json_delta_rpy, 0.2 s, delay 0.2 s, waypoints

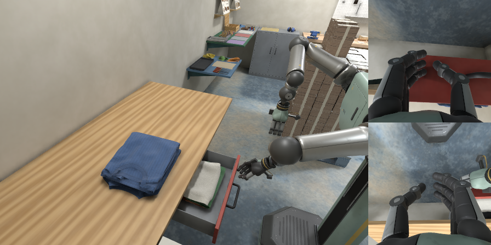R 386 -85 953, 0 0 -100, -3 100 0, 15, tips 0 -17 145, 23 15 147, 0 15 147, -23 15 147. L 500 121 758, 64 -1 -77, 0 100 -1, 13, tips 0 16 145, 23 -15 147, 0 -15 147, -23 -12 145. Base. Camera 509 1009 1635, 30 -78 -55, -92 -38 3

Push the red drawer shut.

{"right": {"position": {"x": 0.6, "y": -0.2, "z": -0.5}, "rotation": {"roll": 0.3, "pitch": -0.1, "yaw": 0.0}, "thumb": {"thumb_x": 0.0, "thumb_y": -0.4, "thumb_z": 0.3}, "index": {"index_x": 0.0, "index_y": -0.1, "index_z": 0.0}, "middle": {"middle_x": 0.0, "middle_y": 1.0, "middle_z": 0.1}, "ring": {"ring_x": 0.0, "ring_y": 0.5, "ring_z": 0.1}}, "left": {"position": {"x": 44.6, "y": -3.2, "z": 0.0}, "rotation": {"roll": 0.1, "pitch": -1.7, "yaw": 0.5}, "thumb": {"thumb_x": 0.0, "thumb_y": 0.4, "thumb_z": 0.1}, "index": {"index_x": 0.0, "index_y": 0.7, "index_z": -0.8}, "middle": {"middle_x": 0.0, "middle_y": -0.4, "middle_z": -0.1}, "ring": {"ring_x": 0.0, "ring_y": -6.0, "ring_z": 3.0}}, "base": {"forward": 0.5, "left": 0.3, "turn_left": 0.0}}
